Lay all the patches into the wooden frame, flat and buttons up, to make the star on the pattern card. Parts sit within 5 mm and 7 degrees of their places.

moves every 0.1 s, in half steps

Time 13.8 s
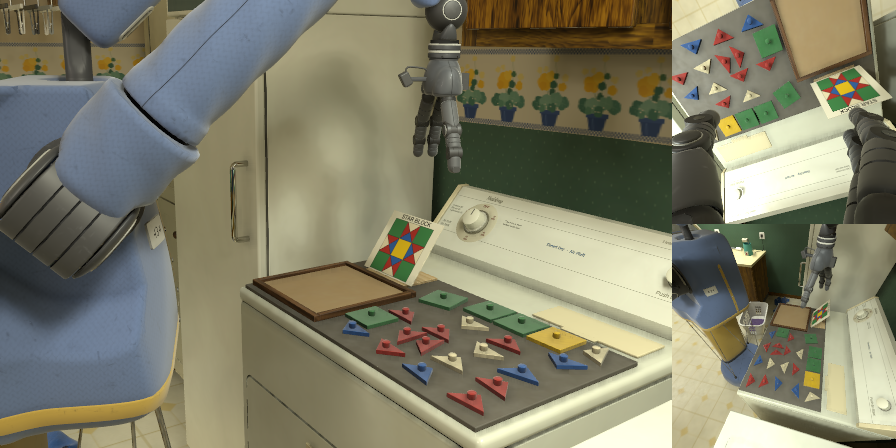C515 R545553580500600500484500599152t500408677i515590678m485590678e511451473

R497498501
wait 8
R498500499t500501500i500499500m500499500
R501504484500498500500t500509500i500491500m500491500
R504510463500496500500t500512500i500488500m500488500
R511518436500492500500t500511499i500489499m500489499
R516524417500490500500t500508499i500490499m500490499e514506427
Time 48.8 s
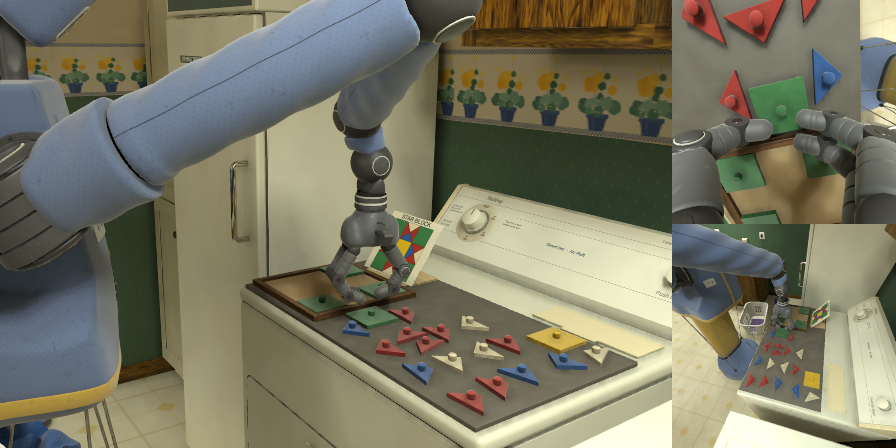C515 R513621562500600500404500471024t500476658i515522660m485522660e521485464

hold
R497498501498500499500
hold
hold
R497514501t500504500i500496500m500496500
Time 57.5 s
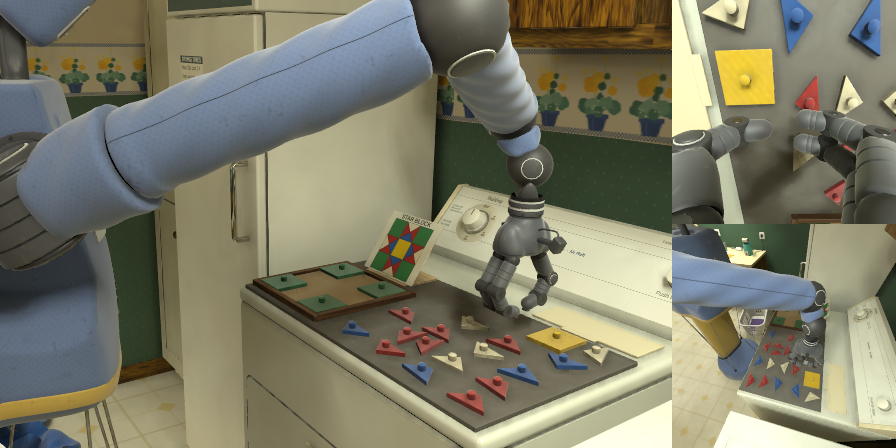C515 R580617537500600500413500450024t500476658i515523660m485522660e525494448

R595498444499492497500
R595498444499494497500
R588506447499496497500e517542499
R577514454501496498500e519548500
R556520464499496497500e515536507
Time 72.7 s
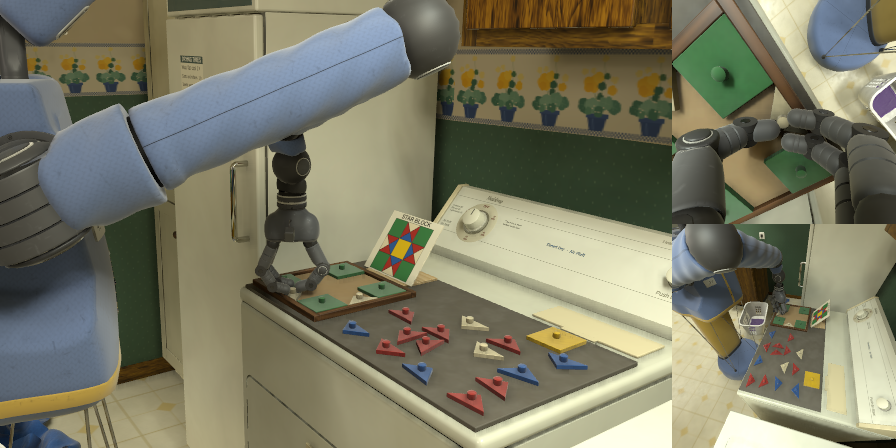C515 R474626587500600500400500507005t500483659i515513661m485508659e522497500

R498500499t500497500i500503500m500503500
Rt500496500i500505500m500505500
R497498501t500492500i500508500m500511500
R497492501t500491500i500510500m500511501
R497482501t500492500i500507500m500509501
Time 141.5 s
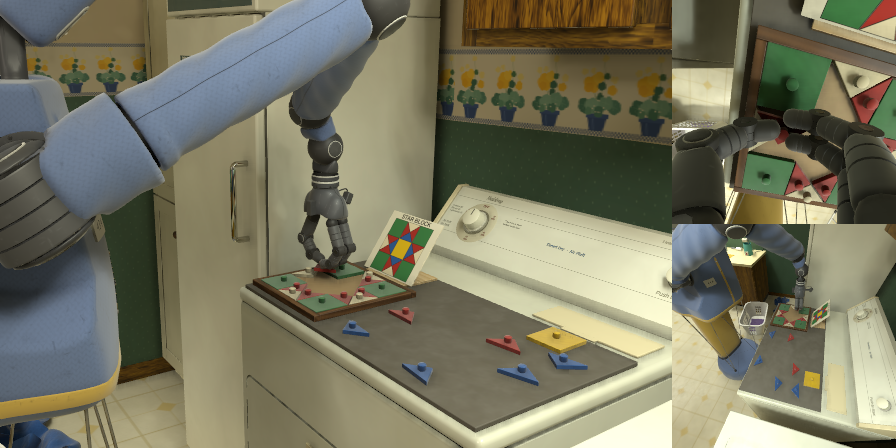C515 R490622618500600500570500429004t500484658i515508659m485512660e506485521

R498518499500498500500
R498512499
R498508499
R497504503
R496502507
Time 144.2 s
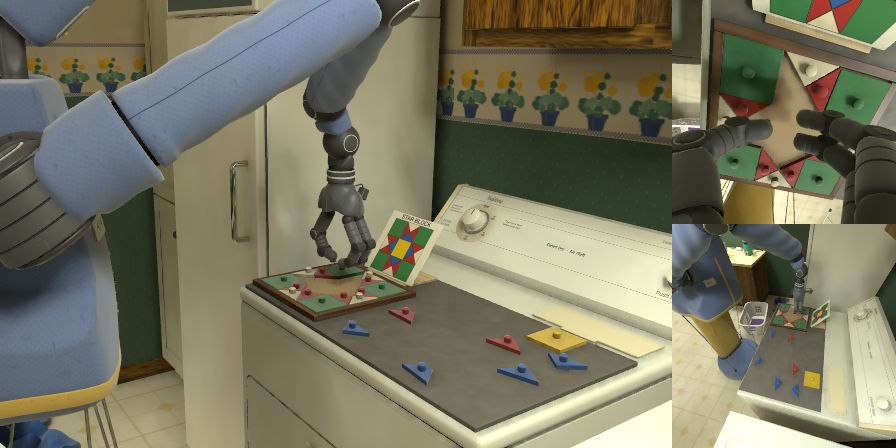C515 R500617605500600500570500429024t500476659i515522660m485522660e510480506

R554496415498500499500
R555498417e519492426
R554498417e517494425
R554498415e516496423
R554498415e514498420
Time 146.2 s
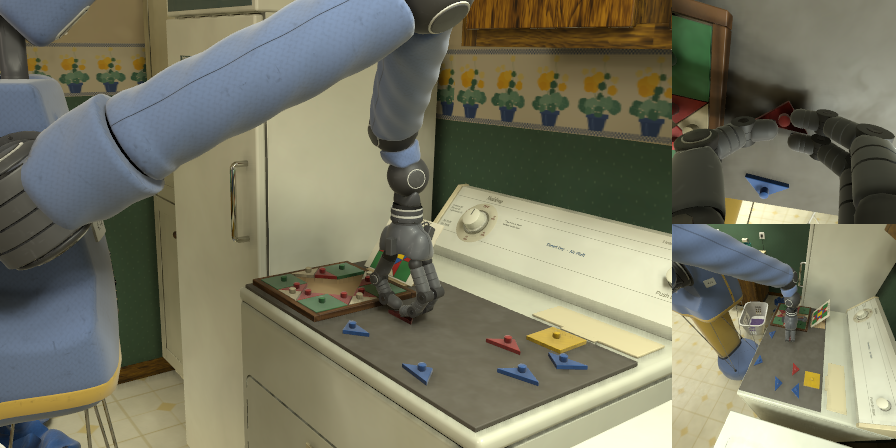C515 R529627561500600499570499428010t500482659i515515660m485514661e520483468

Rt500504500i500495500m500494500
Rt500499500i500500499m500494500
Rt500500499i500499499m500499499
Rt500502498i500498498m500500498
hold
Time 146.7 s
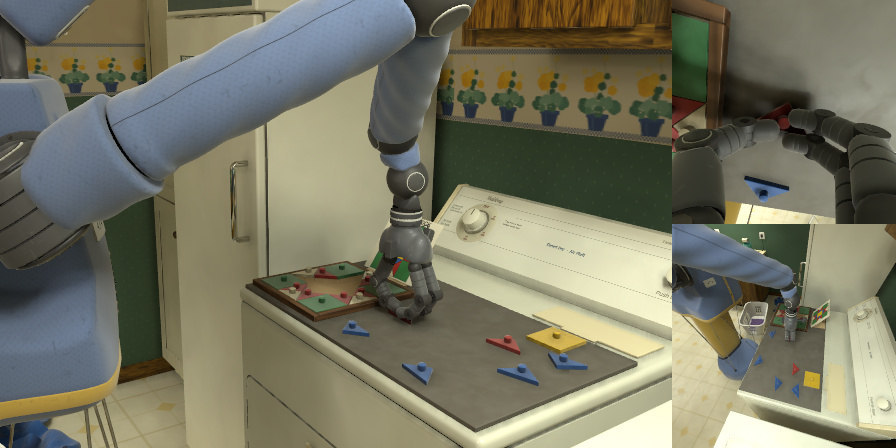C515 R529628561500600499570499428005t500483658i515514660m485509660e521483467

Rt500503499i500497499m500499499
R497496501m500499500
R497490501
R497480501i500496499
R497468501
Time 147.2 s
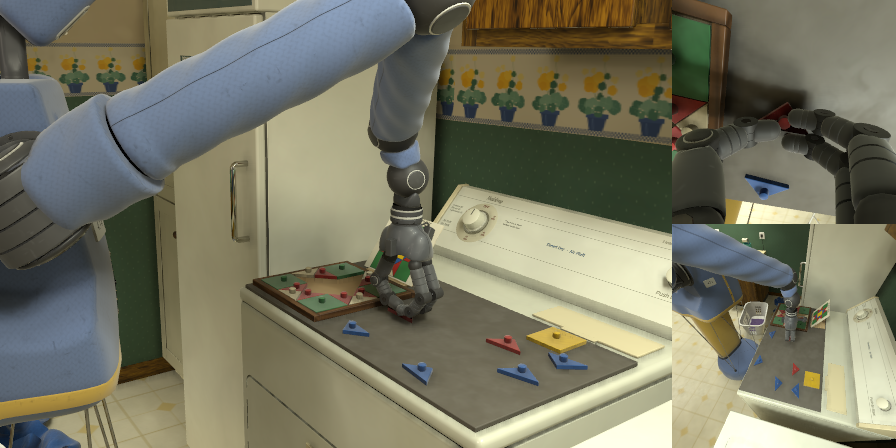C515 R529627561500600499570499428004t500485658i515514660m485508659e520482467

R494460504
R482462515
R469468528
R451476545
R438480559500502500500e488490553
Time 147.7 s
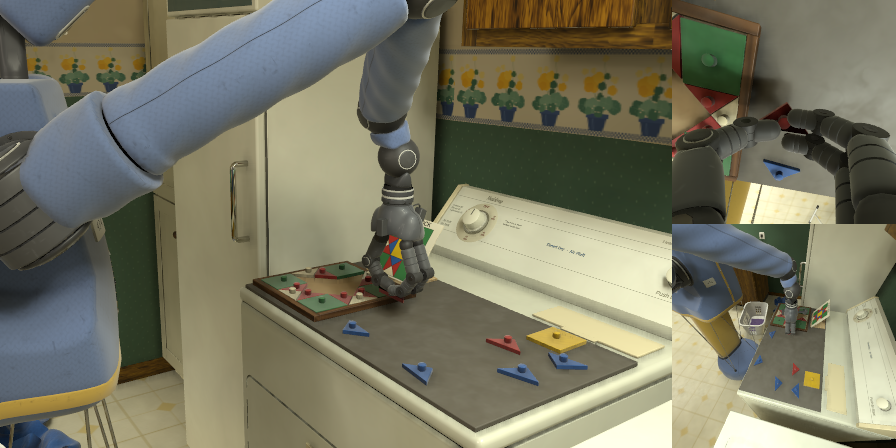C515 R523618566500600500570499428004t500485658i515513660m485508659e517478470

R428490569e488494566
R425494572500502500500
R423498571
R423498571500502500500
R423498571
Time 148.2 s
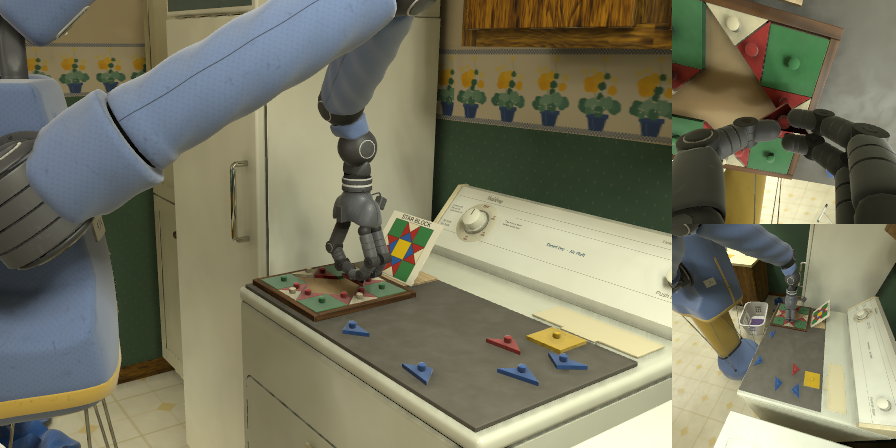C515 R507616583501600499569499427004t500485658i515513660m485508659e514477489

R425498572502502501500e482506572
R425498572502502501500
R424498569500502500500
R429504565500502500500
R438512559
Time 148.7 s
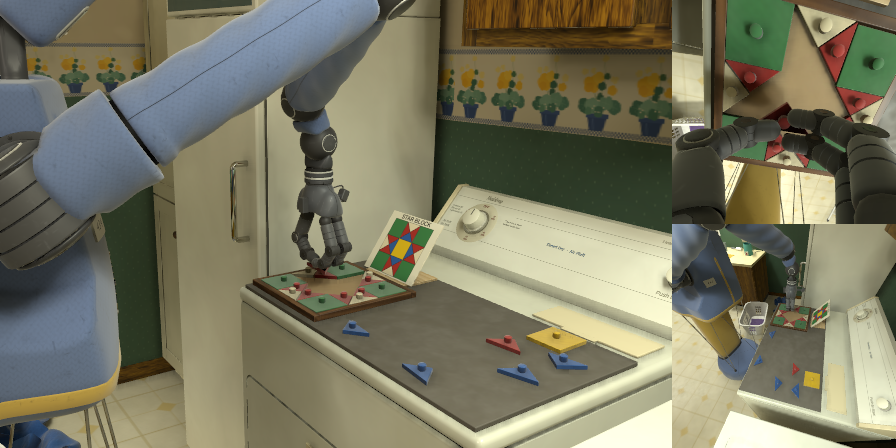C515 R486617603501600499567499426004t500485658i515513660m485508659e508478509

R454516543502502501500
R469512528
R485504514
hold
R498498499
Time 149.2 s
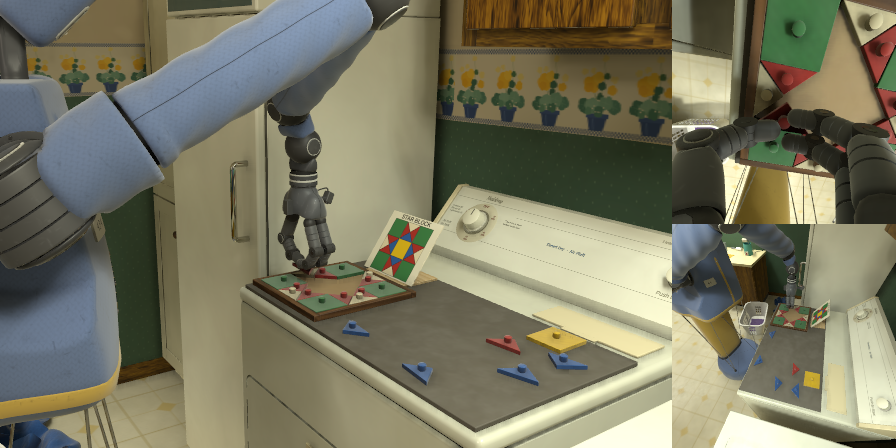C515 R479620610501600499567499425004t500485658i515513660m485508659e506481516

hold
hold
R497498501
R497504501
R497514503
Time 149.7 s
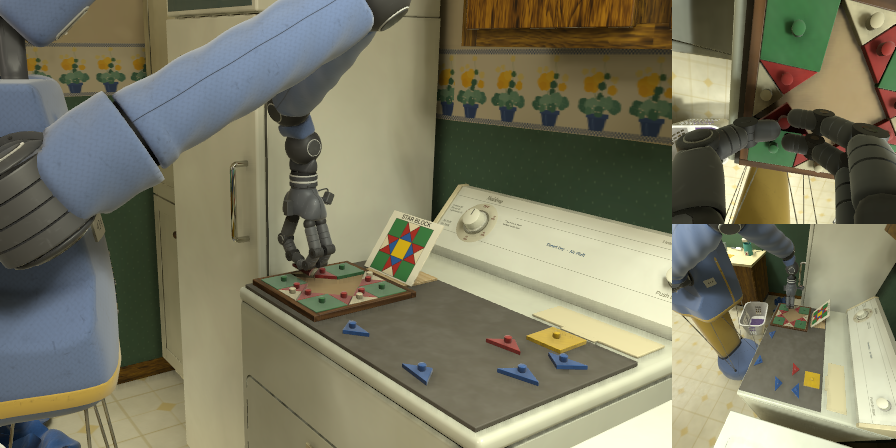C515 R479620610501600500567499425004t500485658i515513660m485508659e506481516

R499520504
R497520501
R497516501
R497512501
R496506501
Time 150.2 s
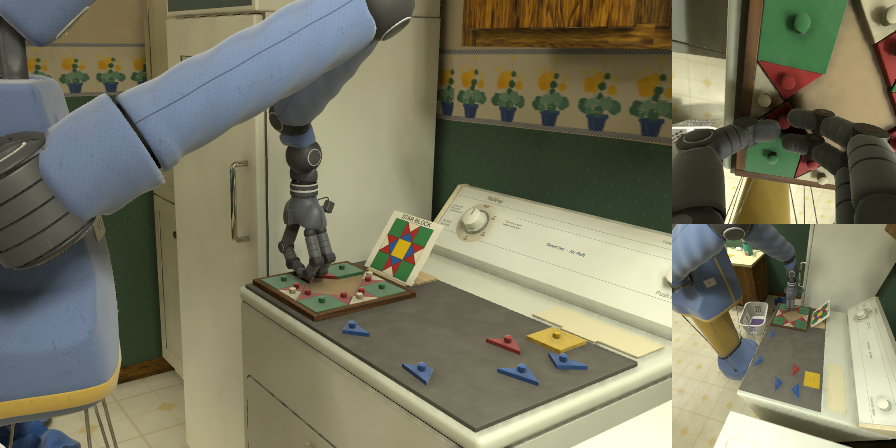C515 R479625610500600500567499425004t500485658i515513660m485508659e507485518

R493502502
R490500503
R492502504
hold
hold
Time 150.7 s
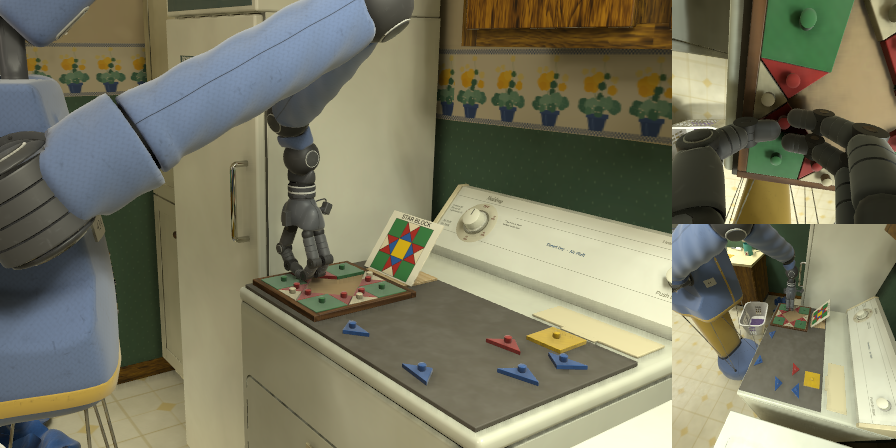C515 R478626610501600500567499425004t500485658i515513660m485508659e507485519

R497498501
hold
Rt500502500i500496498
Rt500501500i500498499
R497500501t500500499i500499500
Rt500499499i500502500m500502500
Rt500497500i500503500m500503500
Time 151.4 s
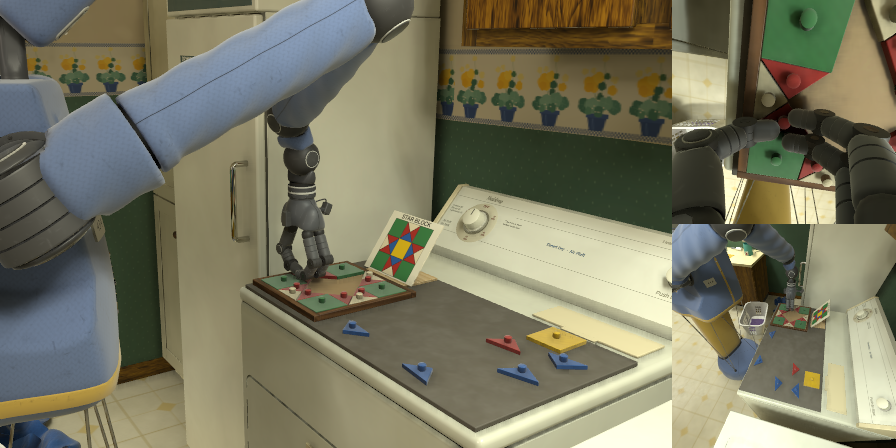C515 R478626610501600500567499425006t500483658i515514660m485509659e507486519

Rt500496500i500504500m500505500
Rt500492500i500508500m500511500
R496496499t500494500m500511501
R496488499e496492499
R497476501m500504501e493484496
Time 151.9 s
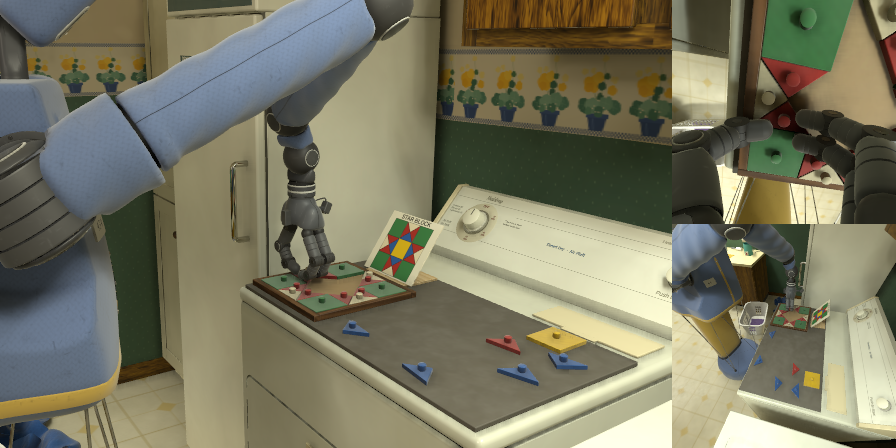C515 R478625610501600500567499425023t500476658i515522660m485521660e507485519

R497464501
R506464494
R522470480
R542478464500498500500m500501500
R560482447500496500500
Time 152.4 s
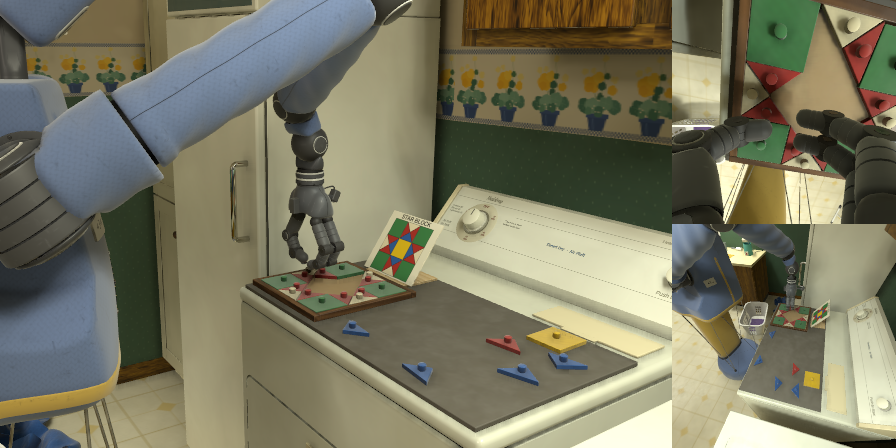C515 R484618605501600500567499426024t500475658i515522660m485522660e507479512

R572488436
R579494430499496502500e524492422
R581498428498496499500
R582498426498496499500
R581498428498496499500
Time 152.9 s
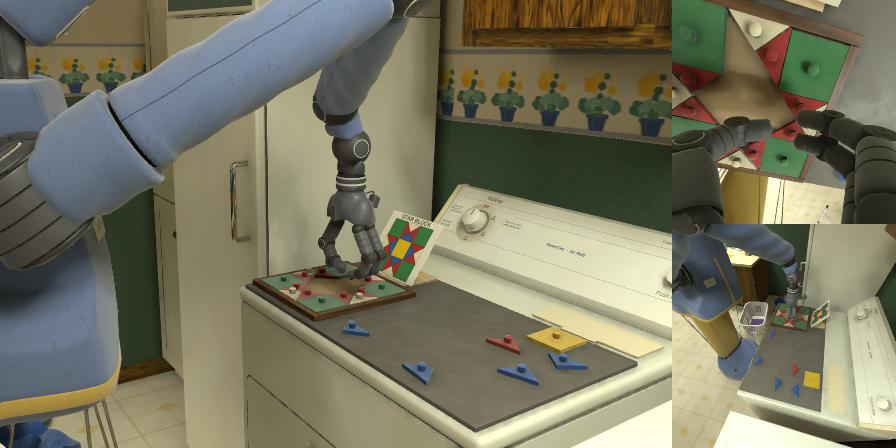C515 R503617588500600500570500428025t500475658i515522660m485523660e513477491

R584496427500496500500
R582498426500496500500
R582498426499496497500e509498431
R581498428499496497500e506498439
R581496430498496499500e506500439
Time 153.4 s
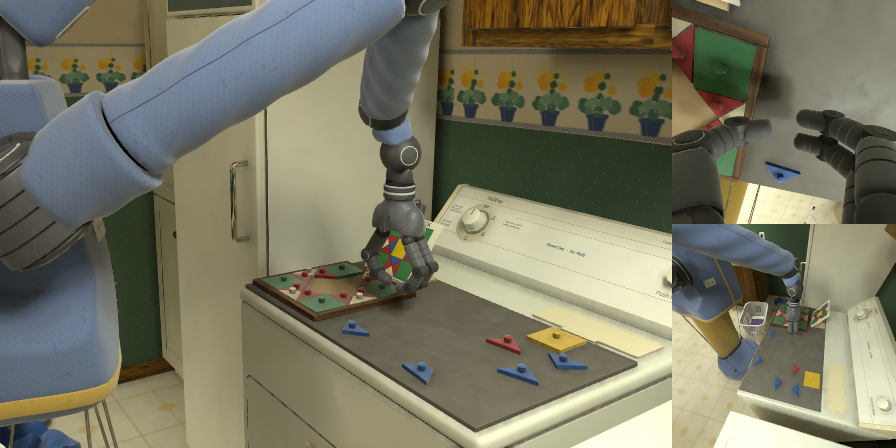C515 R528617566500600500573500431025t500475658i515522660m485523660e516477471

R581498428498496499500e511510436
R584498427499496497500e521534427
R584498427501496498500e521536427
R582498426500496500500e522544429
R581496428498496499500e520544435
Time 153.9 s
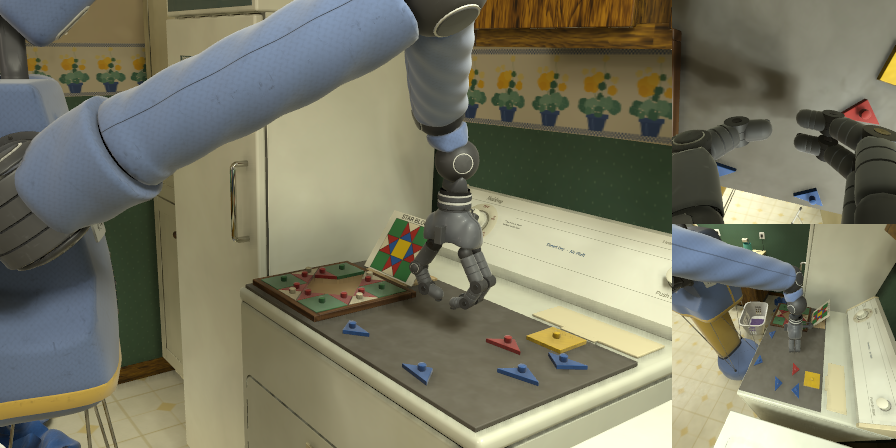C515 R550617546499600500575501434025t500475658i515522660m485523660e520483451

R581498428498496499500
R578502432499496497500
R572510438499496497500
R557516450e515540469
R539516467498498499500e517546474
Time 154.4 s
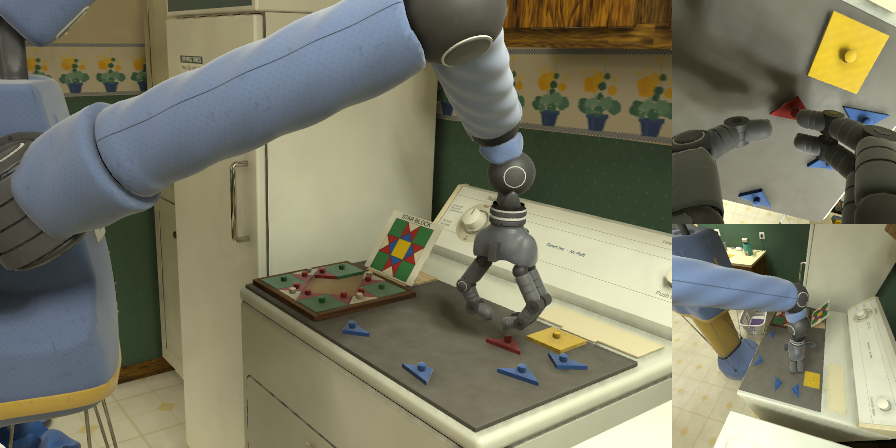C515 R568619531500600500577500436025t500475658i515523660m485523660e522491439

R521512482e513532487
R506504494
hold
hold
hold
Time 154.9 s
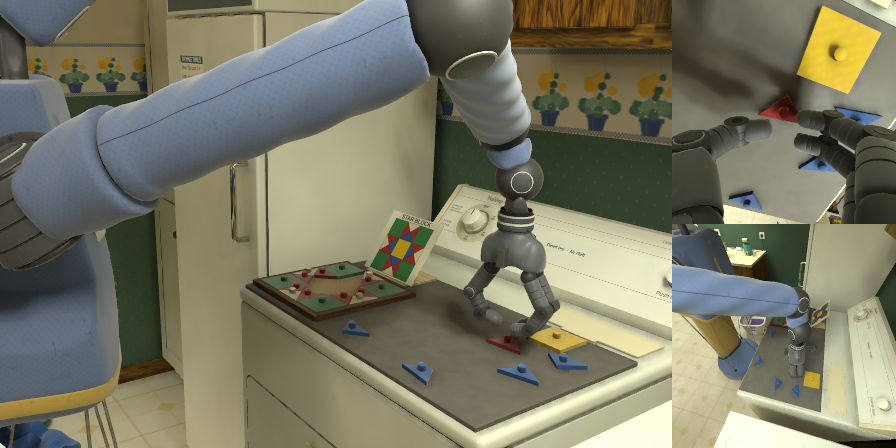C515 R571621528500600499578500437025t500475658i515523660m485523660e524494437

R497514501t500505500i500495500m500495500
R499528502
R497532501t500505500i500495500m500495500
R497524503t500503500i500495499m500495500
R496512501t500503500i500495499m500495500
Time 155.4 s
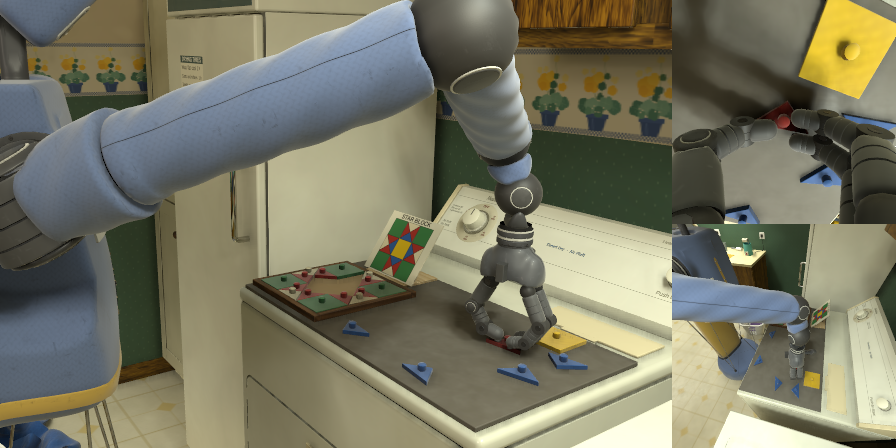C515 R571628528500600499578500437012t500481658i515516660m485516660e525498438

Rt500503500i500495500m500495500
R497496501t500504500i500495500m500495500
Rt500499500i500501500m500495500
Rm500495500
Rt500501499i500499499m500500499
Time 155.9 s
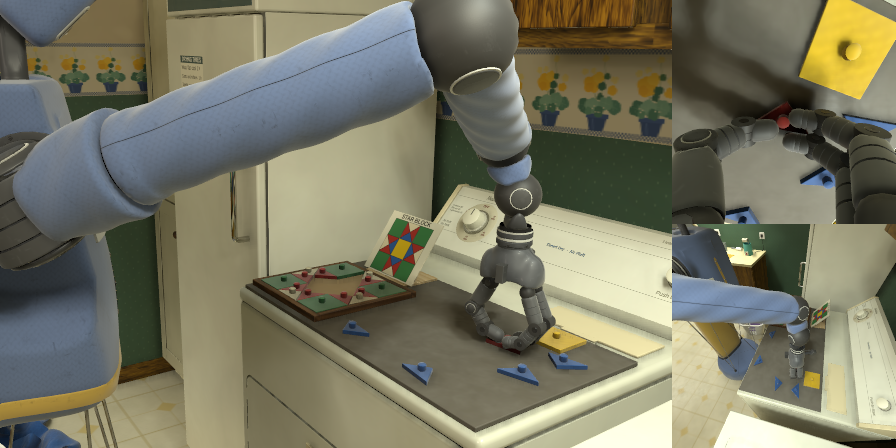C515 R571628528500600499578500437007t500482659i515514660m485509660e526498438

Rt500503499i500496499m500500499
Rt500504499
R497490501
R497480501i500497499m500499500
R497466501i500496499
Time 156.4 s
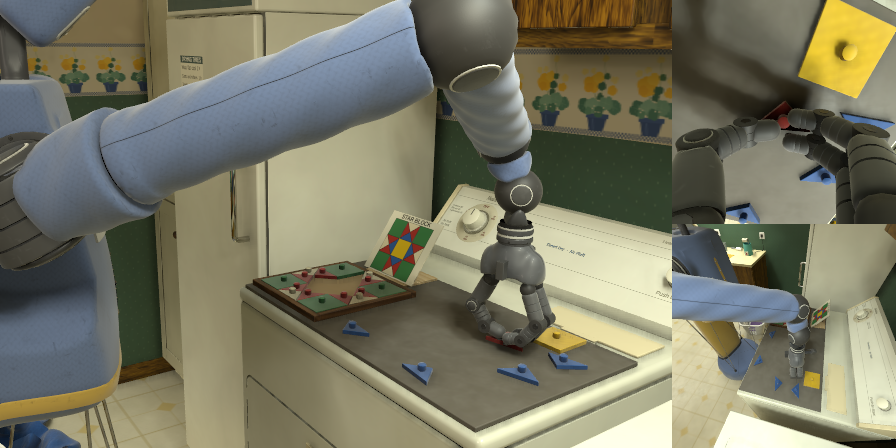C515 R571626528500600499578500437004t500484658i515513660m485509659e525497438

R494458504
R484460516500508500500t500503499
R472468533500520500500
R458476555500532500500
R444482572500542500500e507500547
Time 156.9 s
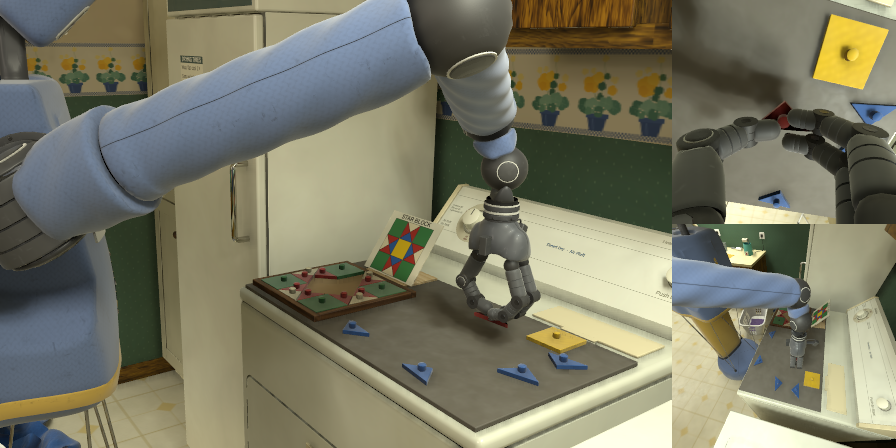C515 R565617537500600500566500425004t500485659i515513661m485509659e524494440

R434490581498548499500
R431494586500550500500
R430498588500552500500
R431496586500552500500
R431498586499552502500
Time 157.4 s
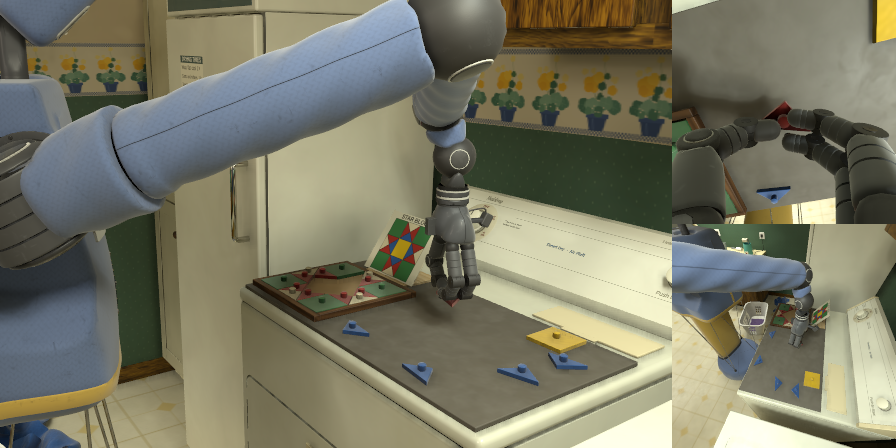C515 R547617559500600499525499403004t500485659i515513661m485509659e527496456

R432498587500552500500e505516571
R432498587500552500500e500508574
R430496588502550501500e489488583
R431496586502550501500e487488582
R431496586500552500500e491504582
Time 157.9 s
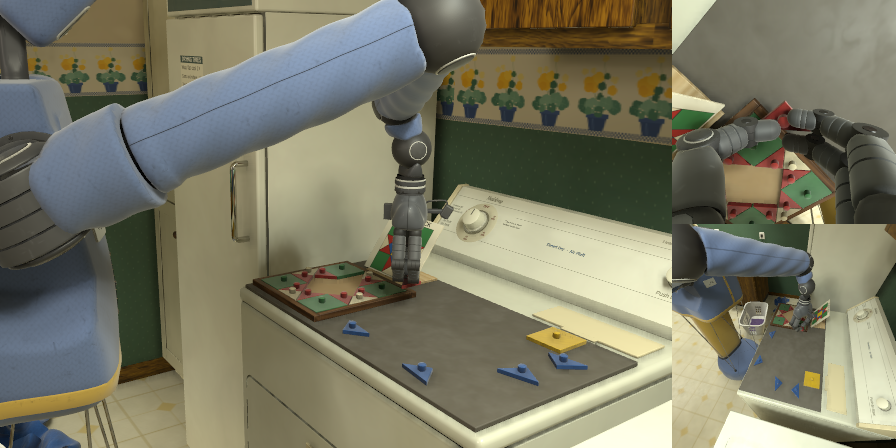C515 R530616582500600499479499402004t500485659i515513661m485509659e525495477

R431500586500552500500e496522581
R430500588502552501500e484506583
R430498588502552501500e474492588
R431496586500550500500e475500587
R435504579500546500500e484522579
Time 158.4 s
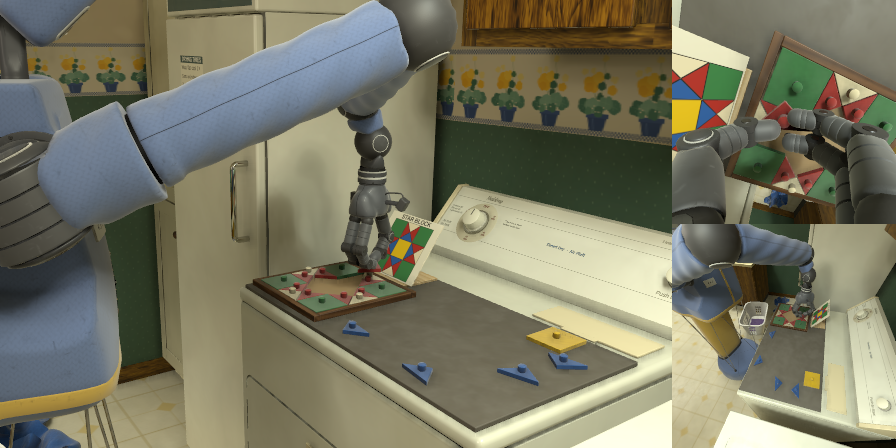C515 R513617605499600498438498422004t500485659i515513661m485509659e520495500

R445512570500542500500
R462514550503532499500
R474512533503520499500
R484506516500510500500
hold
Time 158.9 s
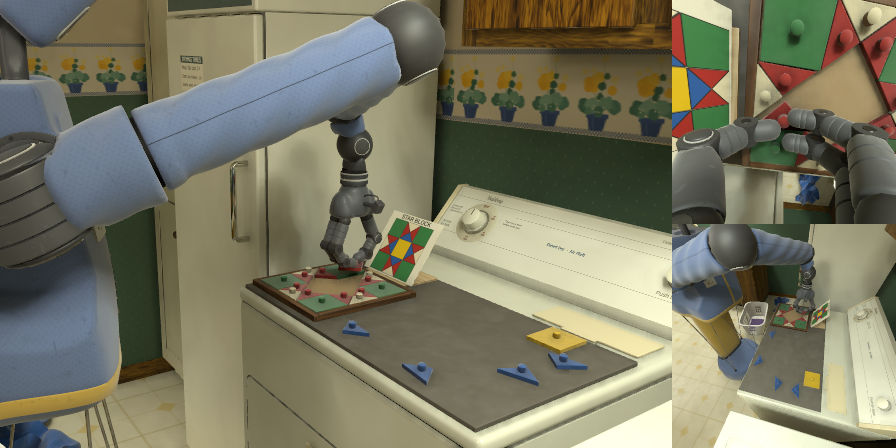C515 R505620615500600499422499437004t500485659i515513661m485509659e518500512

hold
hold
R497508501500504500500t500502499i500495498
R497518501500508500500
R497522501500508500500
R497520501500506500500
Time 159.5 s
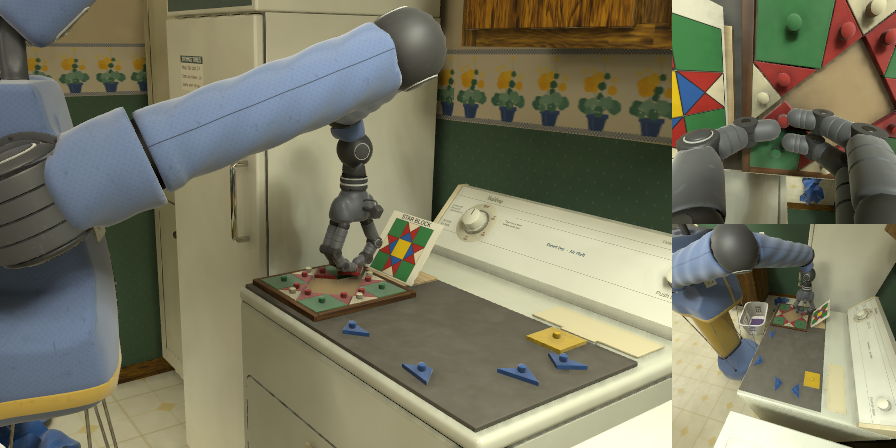C515 R505622615499600499420499440004t500484659i515512661m485509659e519503512

R497514501
R497508501
R499502504
R500502506
R502502507
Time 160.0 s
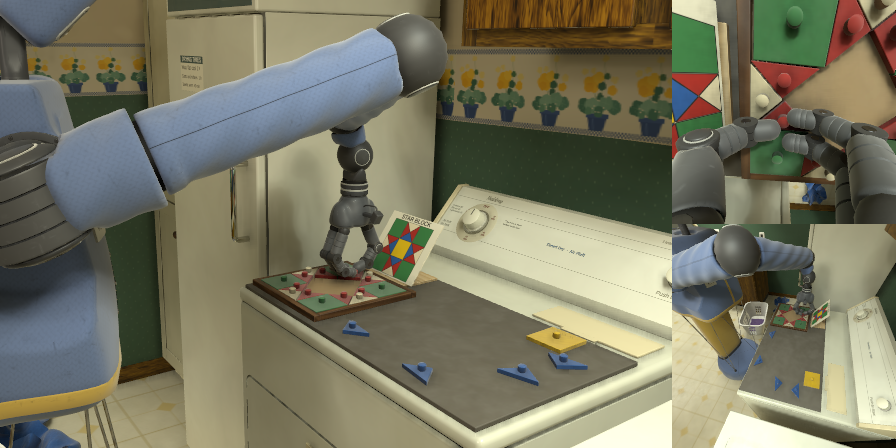C515 R505626615499600499419499441004t500484659i515512661m485509659e520505513

R500500506
hold
hold
hold
R497500501t500501499i500498499
R497502501t500501500i500499500
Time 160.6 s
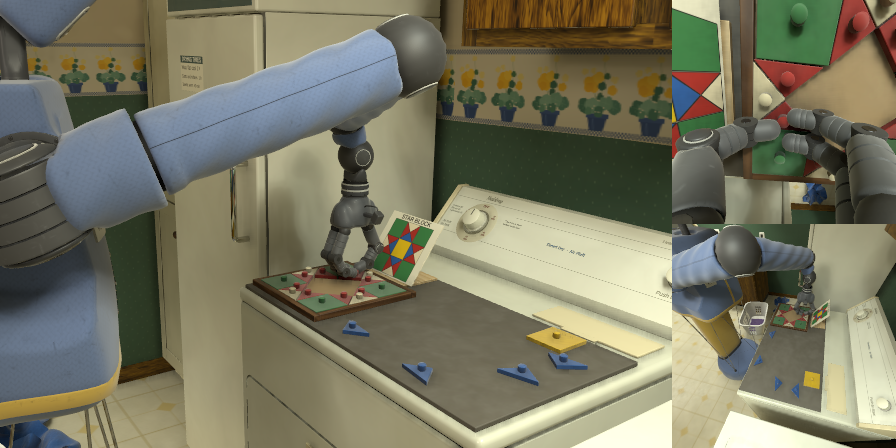C515 R506626616499600499419499441004t500484659i515512661m485509659e519505514

Rt500499500i500502500m500502500
Rt500497500i500503500m500503500
Rt500495500i500504500m500505500
Rt500491501i500509500m500510500
R497492501t500490502i500510500m500511501
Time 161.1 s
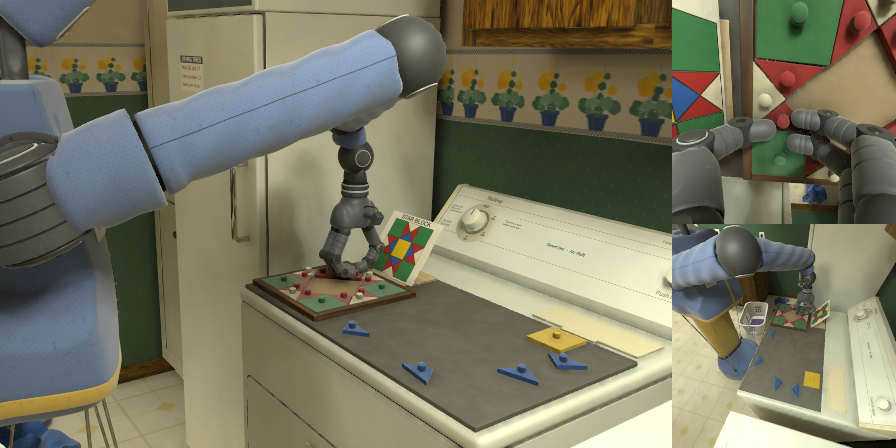C515 R506626616499600499419499441017t500478659i515519660m485516659e519505514

R497482501t500491501i500510499
R497470501t500497499i500503499
R499462497t500502499i500499500e493476496
R511466485501508498500t500504499e491460484
R525474469501516498500e495458471
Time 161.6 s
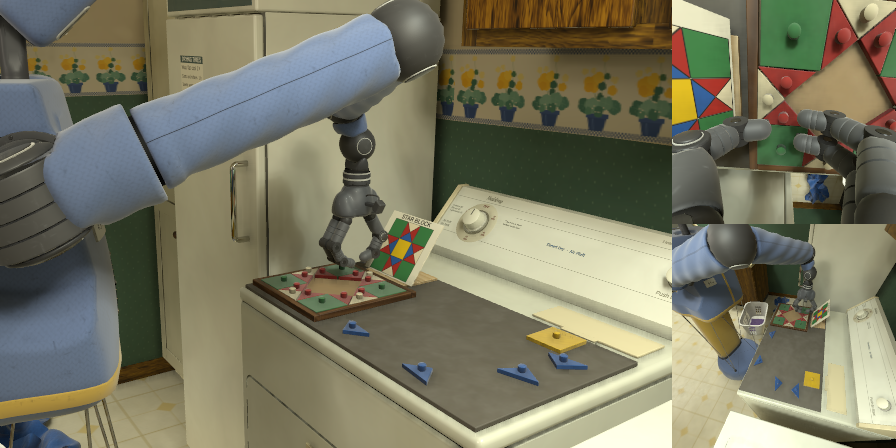C515 R508619614500600499417500444025t500475659i515523660m485522660e518499511

R543482447500526500500e509474448
R557484431499532502500
R568490419500536500500
R569494416500538500500
R569498416498540499500e526512418
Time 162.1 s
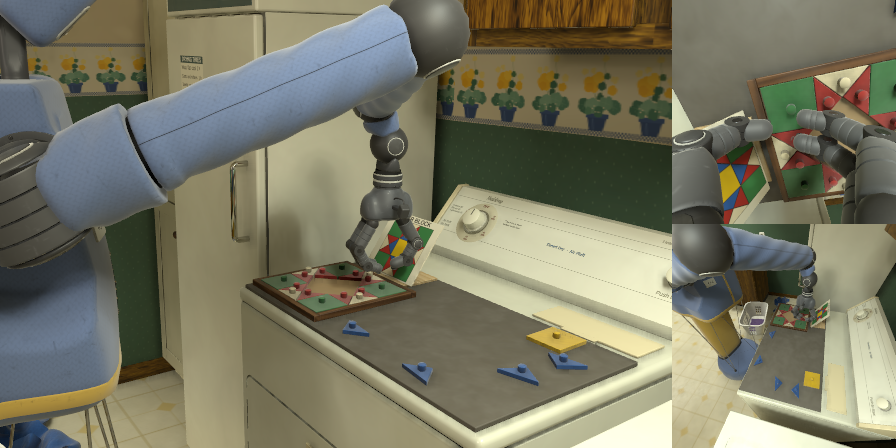C515 R524617594499600500404499472024t500476658i515523660m485522660e523497492

R570498418498542499500e522512423
R568498418498540499500e519510420
R569498416498540499500e514506420
R571498416498540499500e502486431
R571496416498540499500e499484434
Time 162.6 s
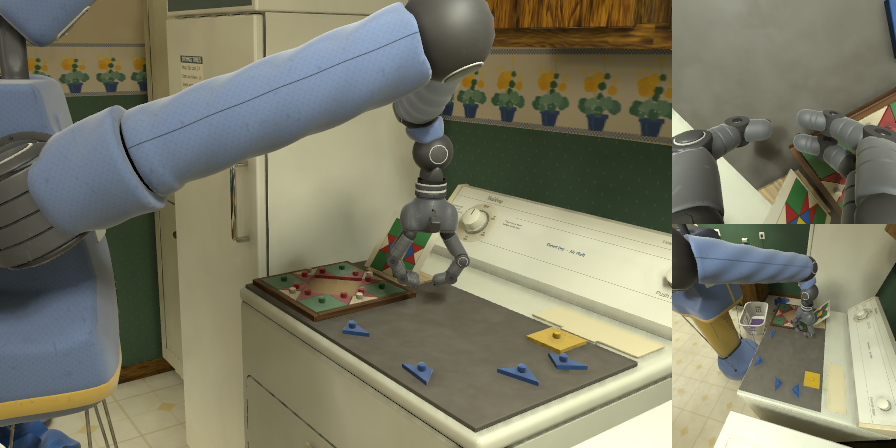C515 R543617572499600499400499509024t500476658i515523660m485522660e527497471

R568496418498540499500e502498431
R569498416500540500500e507514429
R571496416501540498500e507516430
R571496416499540497500e505516436
R568498418498540499500e503518442
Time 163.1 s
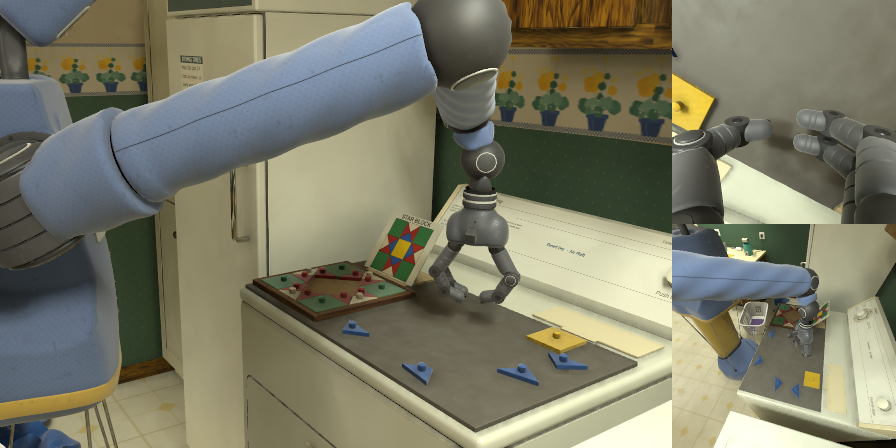C515 R562617549499600499410499544024t500476658i515523660m485522660e527498452

R570498418498540499500e502518444
R571496416498540499500e502518446
R569498416499540497500e501518448
R569498416499540497500e500518451
R568498418499538497500e500520458
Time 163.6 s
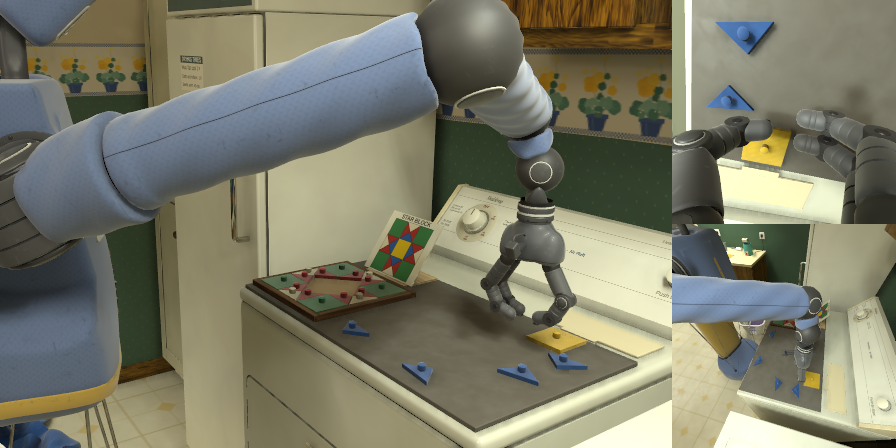C515 R579617529499600499429500571024t500476658i515523660m485522660e527501437

R564506424498536499500e501524465
R557514433498532499500e503526472
R542516451499524497500e505524480
R525514469499516497500e504520489
R509506486e503512497
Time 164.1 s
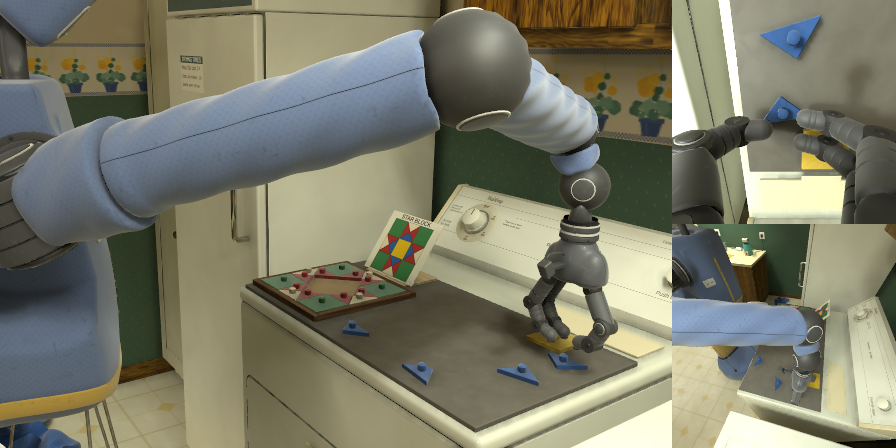C515 R592621513499600499450500586024t500476658i515523660m485522660e527506430

hold
hold
R497496503500500500500
hold
R497500501t500503500i500496500m500496500
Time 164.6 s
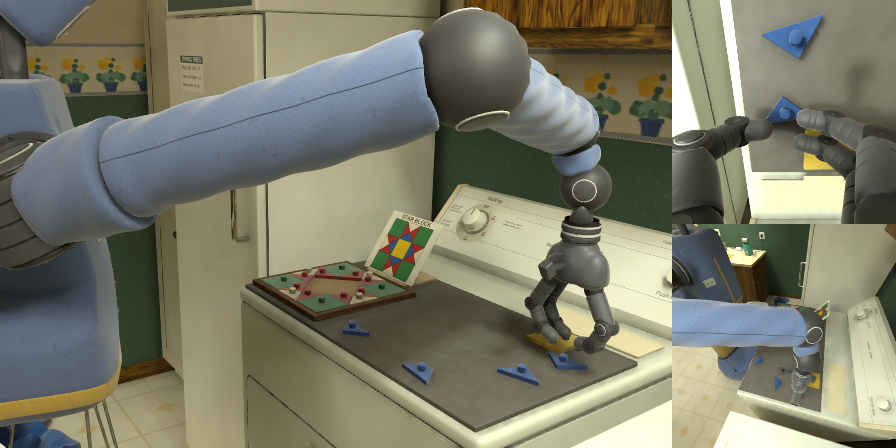C515 R592621513499600499450500586024t500476658i515523660m485522660e527506429

R497514501t500504500i500495500m500495500
R497526503500502500500i500495500m500495500
R497530503t500504500i500495500m500495500
R497524503i500495500m500495500
R497512501t500503500i500495500m500495500
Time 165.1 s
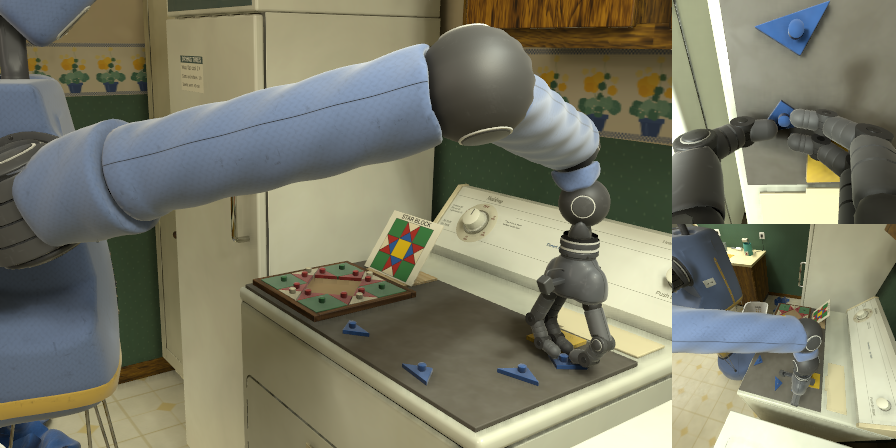C515 R592627513499600499450500587012t500481659i515516660m485515660e528510430

Rt500504500i500495500m500495500
Rt500504500i500498500m500495500
Rt500499500i500501500m500495500
Rt500500499i500498499m500500499
Rt500502498i500496498m500500499
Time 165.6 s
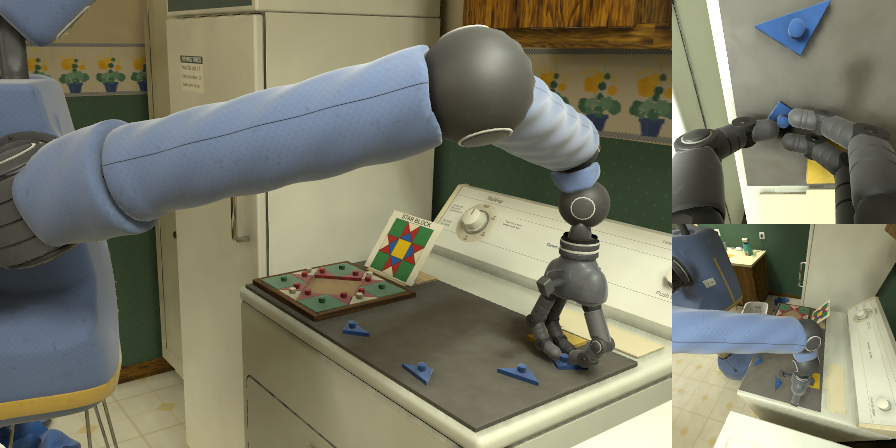C515 R592628513499600499450500587006t500483658i515513660m485509660e528510430

hold
R496496501t500503499m500499500
R496488501i500497499
R497480501
R497466501
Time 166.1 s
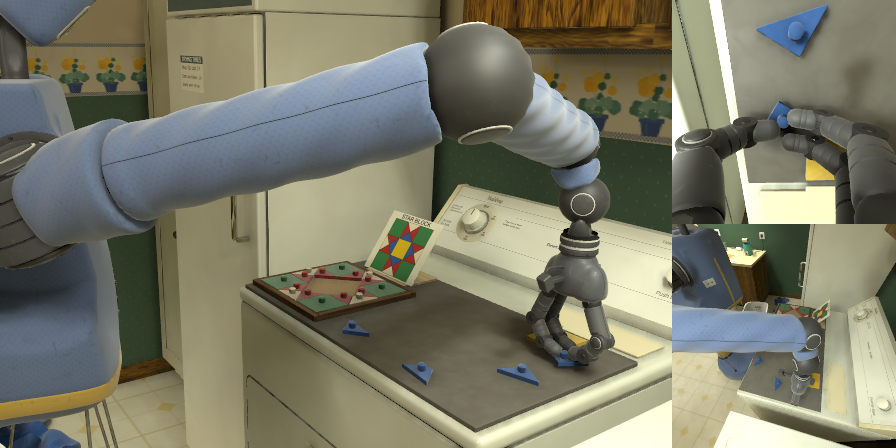C515 R592626513499600499451500587004t500484658i515513660m485509659e528510429

R495458503i500496499
R482458515501494498500e494478506
R465468528500486500500
R445476545498478499500
R431480559500472500500
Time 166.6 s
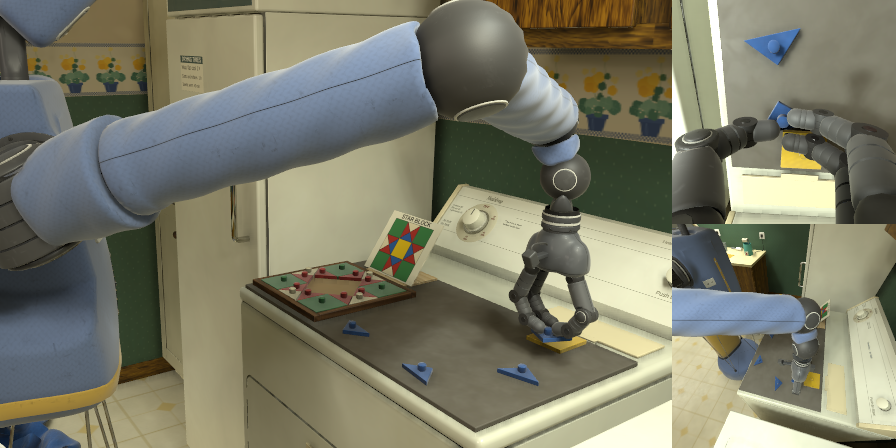C515 R586618518500600499443501582004t500484658i515513661m485509659e526504430

R418488567500466500500e501486528
R415494568499464502500e502486532
R413496570499466502500e502488537
R414498572499466502500e504492539
R415498570502466501500e503492541
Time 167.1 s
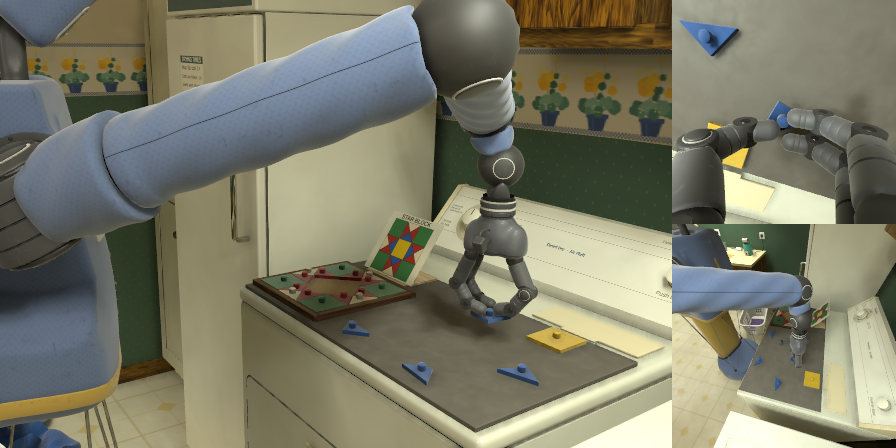C515 R563617538500600499419501558004t500484658i515513661m485509659e526499439

R415496570502464501500
R413496570502464501500
R413496570499466502500
R413498570499466502500e502492558
R414498572501464503500e498488561
